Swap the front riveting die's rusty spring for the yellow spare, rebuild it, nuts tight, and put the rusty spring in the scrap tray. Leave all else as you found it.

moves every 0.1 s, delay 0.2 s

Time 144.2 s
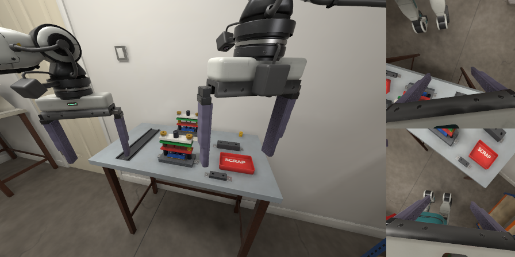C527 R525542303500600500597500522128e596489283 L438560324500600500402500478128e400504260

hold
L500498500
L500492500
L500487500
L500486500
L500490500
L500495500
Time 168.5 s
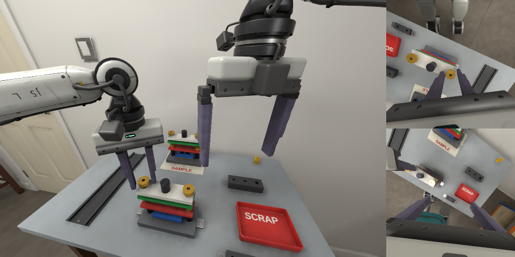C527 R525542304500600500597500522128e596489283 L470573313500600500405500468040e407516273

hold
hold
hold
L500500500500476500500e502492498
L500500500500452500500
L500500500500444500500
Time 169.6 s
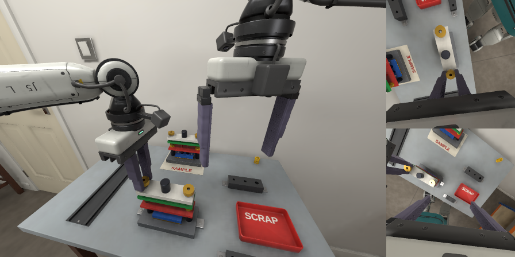C527 R525542304500600500597500522128e596489283 L470573313500600500495500400027e408509270

L500500500500443500500e504486494
L500500500500443500500
L500500500500443500500
L500500500500443500500
L500499500500443500500e507485492
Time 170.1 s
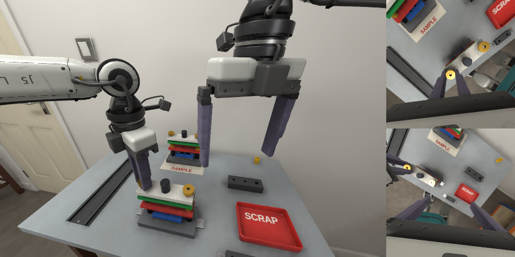C527 R525542304500600500597500522128e596489283 L470573313500600500590500457027e411503267

L500499500500443500500
L500499500500443500500
L500499500500443500500
L500499500500443500500e511483491
L500499500500443500500
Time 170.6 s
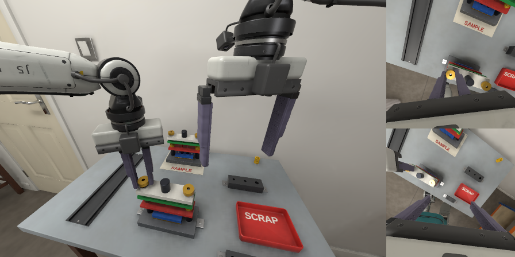C527 R525542304500600500597500522128e596489283 L470572313500600500581500559027e415495263

L500499500500443500500
L500499501500443500500
L500499501500443500500
L500499501500447500513
L500499501500466500500
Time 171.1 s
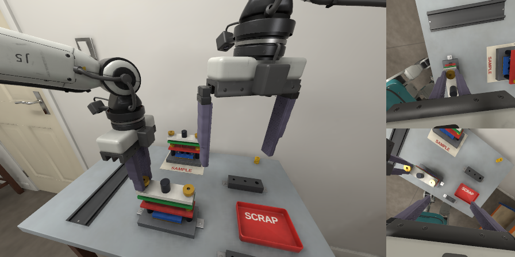C527 R525542304500600500597500522128e596489283 L470573313500600500498500600027e421487259

hold
hold
hold
hold
hold
hold
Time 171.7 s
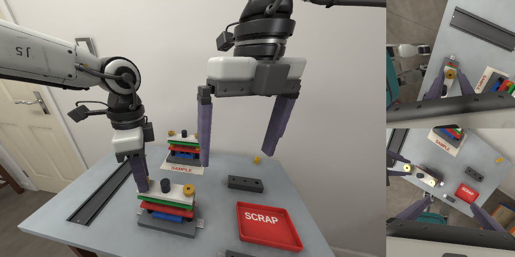C527 R525542303500600500597500522128e596489283 L470572313500600500469500595040e424485257

L500501499
hold
L500500499
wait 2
L501500500500523500500e496503503
L500500500500547500500
L499500500500556500500
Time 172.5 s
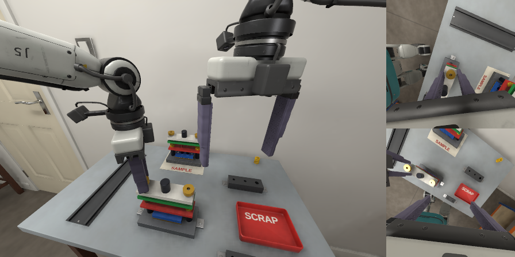C527 R525542303500600500597500522128e596489283 L470573313500600500482500598040e423485258

L500500501500557500500
L500500500501557500500
L500501500501557500500
L500500500500557500500e491514507
L500500500500557500500
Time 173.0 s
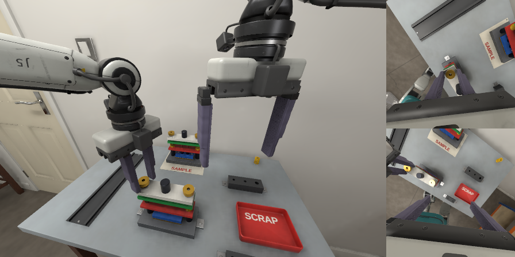C527 R525542303500600500597500522128e596489283 L470573313500600500570500572040e415494262

L500500500500557500500
L500501500500557500500
L500500500500557500500e495512507
L500500500500557500500
L500500500500557500500
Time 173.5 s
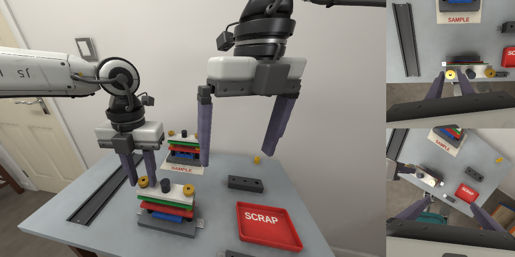C527 R525542304500600500597500522128e596489283 L470573313500600500596500473040e411502266

L500501500500557500500
L500500500500557500500e497511505
L500500500500557500500
L500500500500557500500
L500500500500557500500
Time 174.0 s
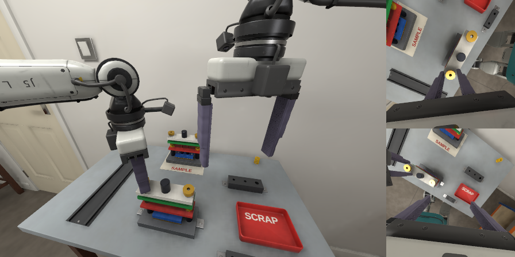C527 R525542304500600500597500522128e596489283 L470572313500600500522500402040e409509270

L500500500500557500500e499509504
L500500500500557500500
L500500500500557500500
L500500500500553500460
L500500500500533500500
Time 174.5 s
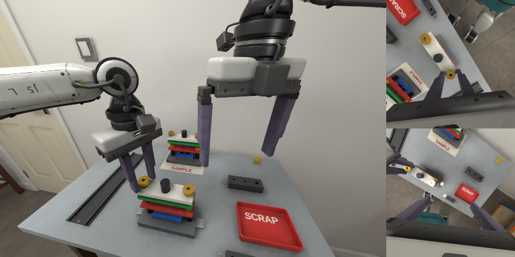C527 R525542304500600500597500522128e596489283 L470572313500600500425500434040e407515272

hold
hold
L500500500500500501500
hold
L500500500500500500500
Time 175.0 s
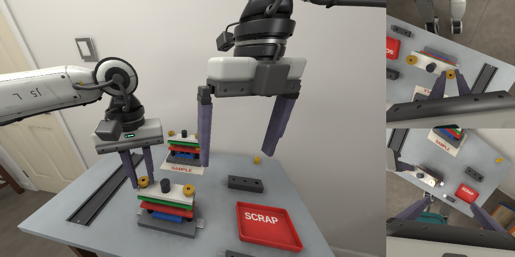C527 R525542304500600500597500522128e596489283 L470572313500600500405500468027e407517273

hold
hold
R501504500500524500460 L501500500500476500500e501492497
R502509499500549500460 L501500500500453500500
R502511498500558500460e500488484 L501500500500444500500
R502511499500558500500e501493490 L500499500500444500500
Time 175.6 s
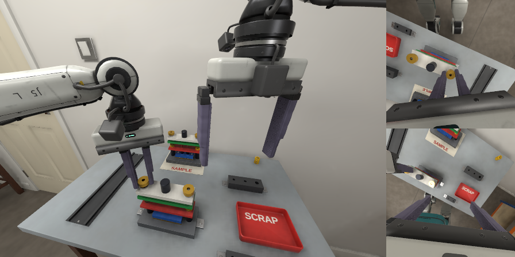C527 R526544303500600500599500487128e596487280 L470572313500600500421500438027e408514272

R502510500500558500460e503502500 L500499500500444500500
R502510500500558500460e504505504 L500499500500443500500
R502510499500559500460e504505503 L500499500500443500500
R502510499500559500460e504503501 L501499500500443500500
R502510499500558500477e504503501 L501499500500444500500
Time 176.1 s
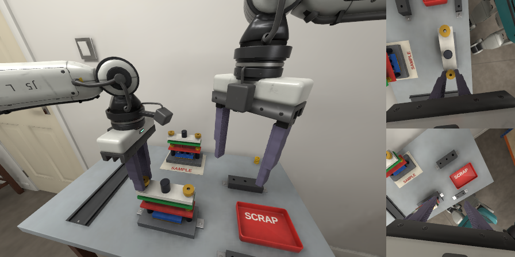C527 R527549303500600500544500410078e597487279 L470572313500600500505500400027e409508269

R502510499500558500500e504504503 L501498500500444500500
R502511499500559500500e504504502 L500498500500443500500
R502510499501559500500e503504502 L500498500500443500500
R502510499501558500500e503503501 L500498500500444500500
R502510499500558500500e503504502 L501498500500444500500
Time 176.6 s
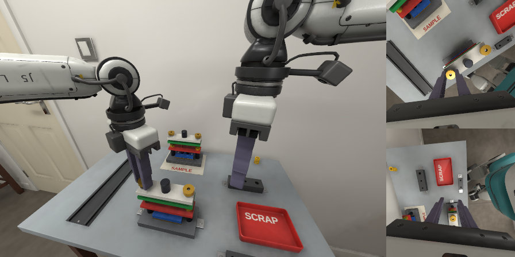C527 R528555302500600500440500420044e599488280 L470572313500600500590500456027e411501266

R502510499500559500500e503503502 L501497500500443500500
R502510499500559500500e503503503 L501497500500443500500
R502510499500558500500e503503502 L501497500500443500500
R502510499500553500500e503506504 L501497500500443500500
R501506499500533500500e502506504 L501497500500444500500
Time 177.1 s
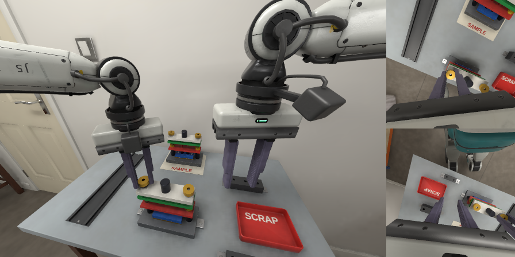C527 R529560302500600500402500517044e601490281 L470572313500600500582500557027e416494262

R501502500500512500500e501503502 L501497500500448500500
L501496500500467500500
L500499500500488500500
hold
hold
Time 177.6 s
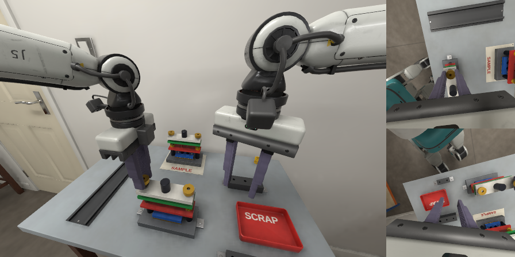C527 R529562302500600500416500555044e601492282 L470571313500600500514500599027e420488259

hold
L500500500
R493499501 L499496500
R482498503 L497489500
R468498506 L488491500
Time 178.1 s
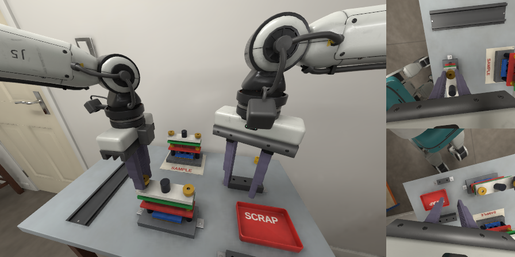C527 R529562302500600500416500555044e600491282 L470571313500600500514500599027e420488259

R453499510 L475502500
R447503511 L465520500
R451509509 L459536501
R465515506 L461548500e467527504
R481521504 L468555500500500501500e467536509
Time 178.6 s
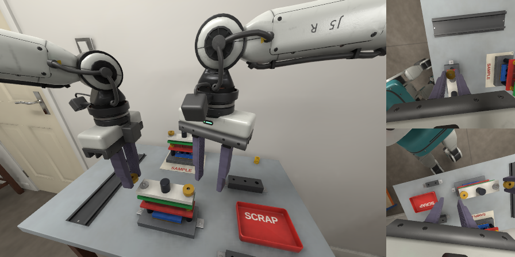C527 R508563306501600499416501554044e578487290 L458574313501600500514500599027e410491256

R494522502 L478556500e474538512
R499519501 L488550501e484533512
R501512500 L495539500
L498525500
R501500500500500500460 L500512500500500500517
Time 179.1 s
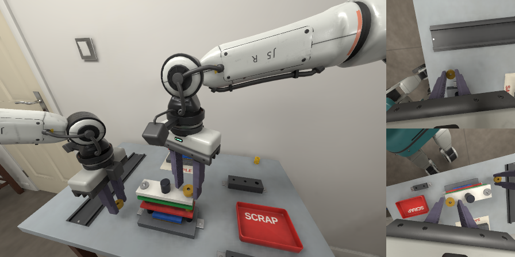C527 R500573307500600500416500554044e572490294 L445603313500600500514500599027e398509262

R500500500500500500460
R500500500500500500460
R500500500 L500500500
R500500500500500500471
hold
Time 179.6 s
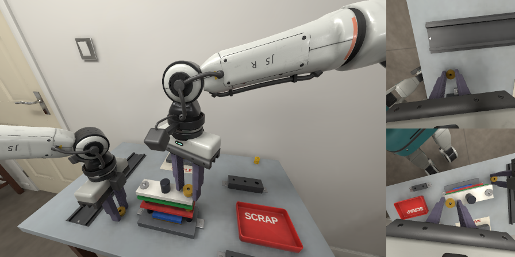C527 R500574307500600499416501555027e572490294 L445607313500600500514500599033e398510263

hold
hold
R499500500501477500500 L500488500
R499500500500455501500 L500474500500500500518
R499500500500446501500e505514511 L499458502500501500500
R499500500500444501500 L499446503500502500500
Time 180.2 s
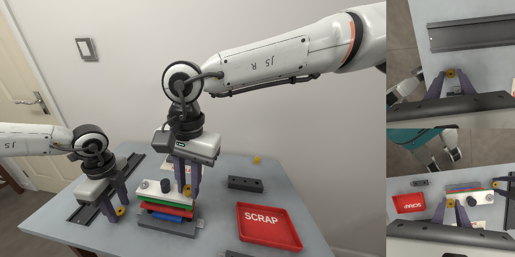C527 R500574307501600500403501525027e573493296 L445602313500600500514500599044e398508261

R499500500500444501500 L498439505500502500500
R499500500500445501500 L497440507500502500500
R499500500500445501500 L497448508500502500500
R499500500500445501500e502514509 L497457507
R499500500500445500500 L498470506499501500500
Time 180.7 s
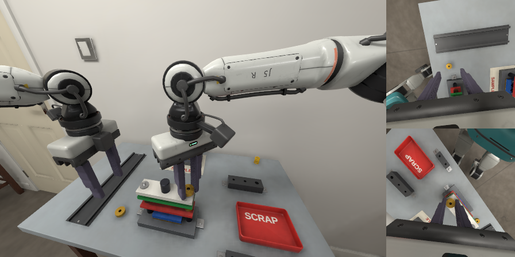C527 R500574307500600500429500430027e575501302 L444572316500600501518499598062e400499255

R499500500499445500500 L498482505
R499500500499445500500 L499493503
R499500500499445500500e500512506
R499500500499445500500
R499500500499445500500
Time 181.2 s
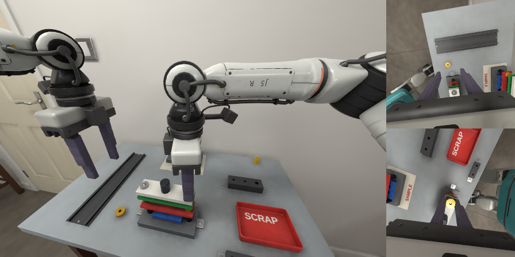C527 R500574307500600500524500403027e575509306 L443562318500600500519500598062e402497255

R499500500499445500500
R499500500499445500500e499512505
R499500500499445500500
R499500500499445500500
R499500500500445500500
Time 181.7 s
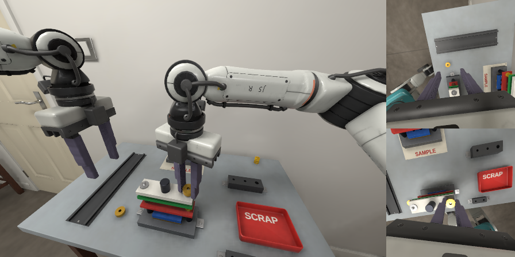C527 R500573307500600500598500481027e575515309 L443562318500600500519500598062e402497255

R499500500500445500500e498510504
R499500500500445500500
R499500500500445500500
R499500500500445500500
R499500500500449500513e497506502
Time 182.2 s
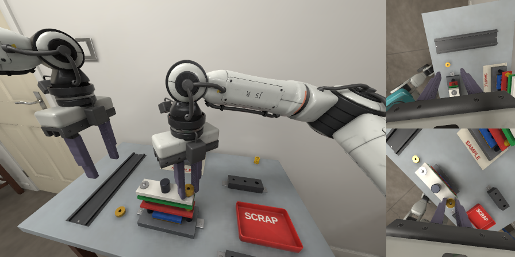C527 R500573307500600500574500567027e573522312 L443562318500600500519500598062e402497255

R499500500500468500500
R499500500500488500500
hold
R500500500
hold
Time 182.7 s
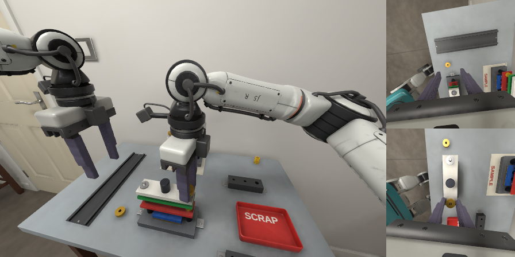C527 R500573307500600500533500594040e573524312 L443563318500600500519500598062e402497255

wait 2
R500500500500524500500
R500500500500547500500
R500500499500556500500
R500500499500556500500
R500500500500556500500e503486495
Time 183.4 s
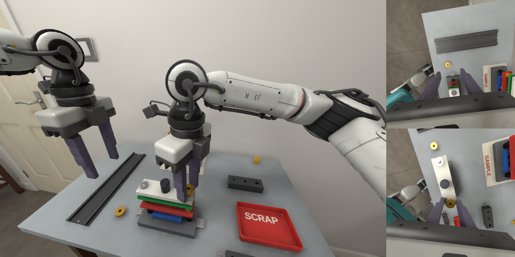C527 R500573307500600500571500570040e573521312 L443563318500600500519500598062e402497255

R500500500500556500500
R500499500500557500500
R500500500499557500500
R500500500500556500500e503488495
R500500500500556500500
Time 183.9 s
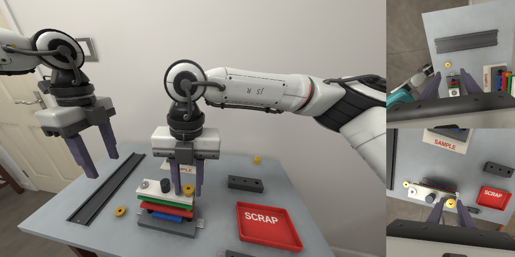C527 R500573307500600500596500472040e574515309 L443562318500600500519500598062e402497255

R500499500500556500500
R500500501500556501500e502486493
R500500500500556500500
R501500500500556500500
R500500500500556500500
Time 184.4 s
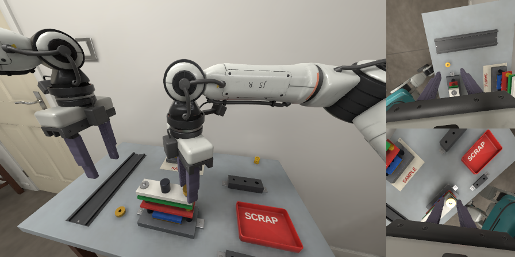C527 R500573307500600500513500401040e575508306 L443562318500600500519500598062e402497255

R500500500500556500500e500484491
R500500499500557500500
R500499499501557500500
R500500500500556500500
R500500500500556500500e497484489
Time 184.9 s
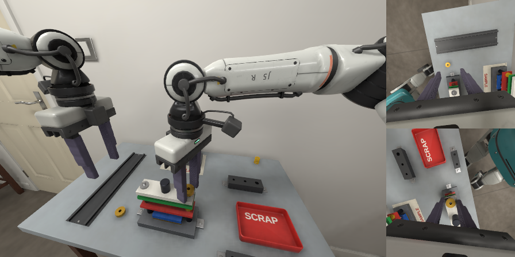C527 R500573307500600500426500432040e575500301 L443563318500600500519500598062e402497255

R500500500500556500500
R500500500500556500500
R500500500500556500500e494483486
R500499500500556500500
R500499500500556500500
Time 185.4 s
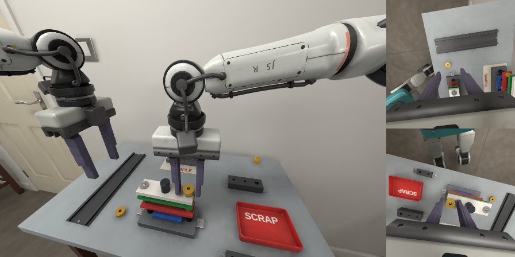C527 R500573307500600500405500530040e573491295 L443563318500600500519500598062e402497255

R500500500500552500460
R500500500500533500500
R500500500
hold
hold
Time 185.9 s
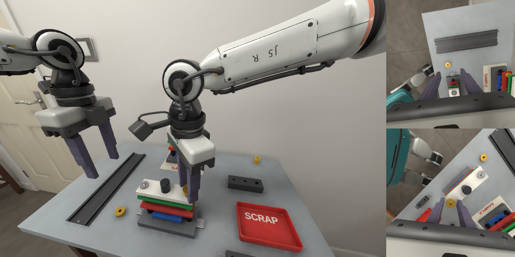C527 R500573307500600500457500590040e571485289 L443563318500600500519500598062e402497255

hold
hold
hold
R500500500500477500500
R500500500500453500500
R500500500500444500500e506515514
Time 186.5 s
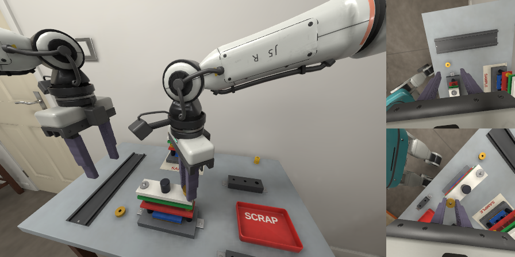C527 R500573307500600500446500584027e571487291 L443563318500600500519500598062e402497255

R500500500500444500500
R500500500500444500500
R500500500500444500500
R500500500500444500500
R500500500500444500500e502514510
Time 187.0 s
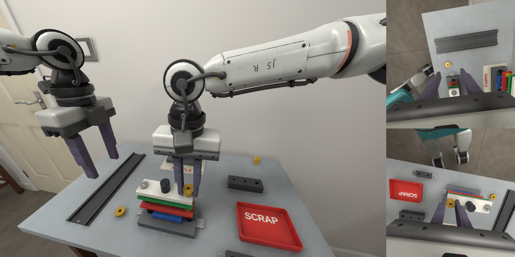C527 R500573307500600500400500494027e574496298 L443563318500600500519500598062e402497255

R500500500500444500500
R500500500500443500500
R500500500500443500500
R500500500500444500500e500513507
R500500500500444500500
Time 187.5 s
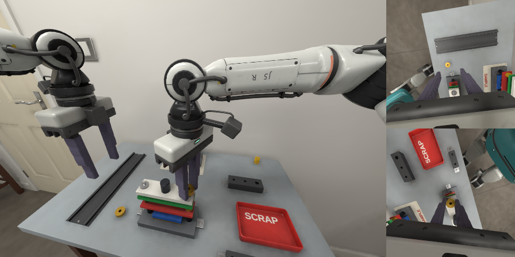C527 R500573307500600500466500406027e575504304 L443563318500600500519500598062e402497255

R500500500500444500500
R500500500500444500500
R500500500500444500500e500511506
R500500500500443500500
R500500500500443500500
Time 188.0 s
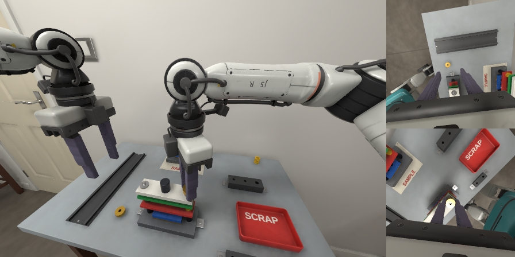C527 R500573307500600500556500417027e575511308 L443562318500600500519500598062e402497255

R500500500500444500500
R500500500500444500500e499510504
R500500499500444500500
R500500499500443500500
R500500499500443500500
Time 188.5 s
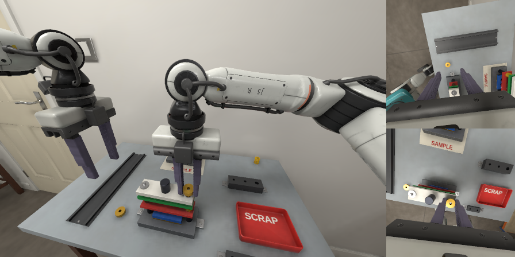C527 R500573307500600500600500508027e574518311 L443563318500600500519500598062e402497255

R500500500500444500500e498509503
R500500500500444500500
R500500500500447500513
R500500500500467500500
R500500500500488500500
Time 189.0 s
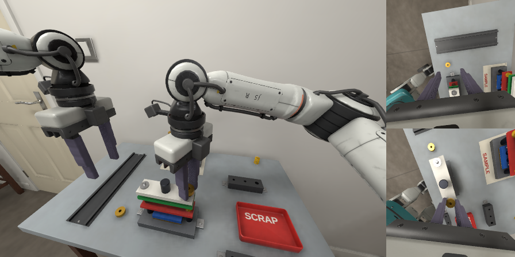C527 R500573307500600500543500590027e573524312 L443563318500600500519500598062e402497255

hold
hold
hold
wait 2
R500500500500524500500
R500500500500547500500e503490497
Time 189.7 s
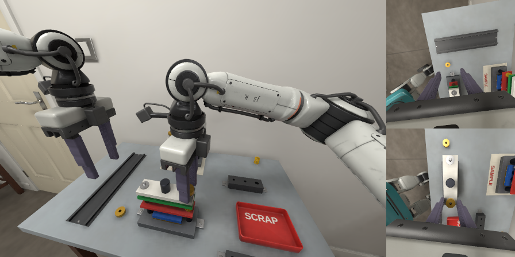C527 R500573307500600500534500594040e573525313 L443563318500600500519500598062e402497255

R500500500500556500500
R500500499500556500500
R500500500500556500500e503488496
R500500500500556500500
R500499500500557501500
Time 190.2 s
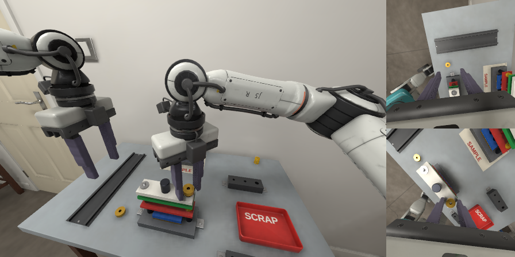C527 R500573307501600500597499525040e574519311 L443563318500600500519500598062e402497255

R500500500500557501500e503489495
R500500500499556500500
R500500500499556500500
R500500500500556500500e502485493
R500500500501556500500
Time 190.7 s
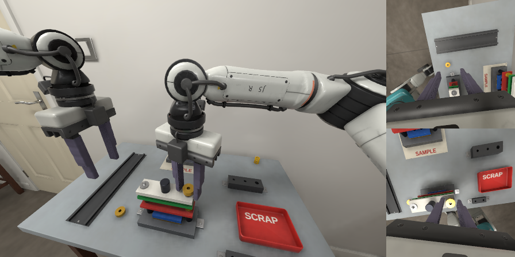C527 R500573307500600500576500435040e575513309 L443563318500600500519500598062e402497255

R500499499500556500500
R500500500500556500500
R500500500500556500500e501485492
R500500500500556500500
R500500500500556500500
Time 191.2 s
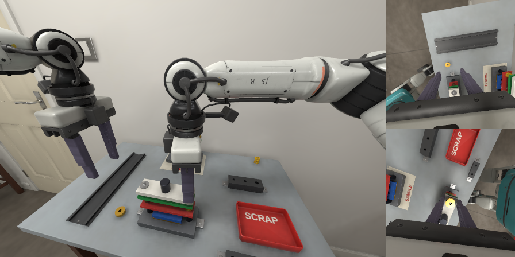C527 R500573307500600500471500404040e575505304 L443562318500600500519500598062e402497255

R500500500500557500500
R500500500500557500500e498483489
R500500500500556500500
R500500500501556500500
R500500500500556500500
